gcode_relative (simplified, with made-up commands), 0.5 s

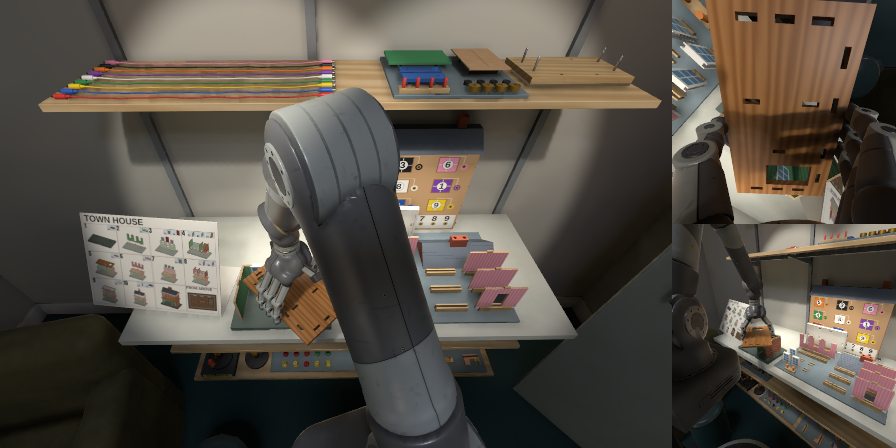R 517 96 162, 0 0 -100, -49 87 0, 149, tips 0 -87 177, 30 85 178, 0 85 178, -30 85 178. Base. Camera 19 132 890, 68 -21 -70, -30 -96 0

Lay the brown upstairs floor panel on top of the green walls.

G91 G1 X-0.6 Y0.0 Z-0.7 A0.1 B-0.2 C-45.8 S133.8
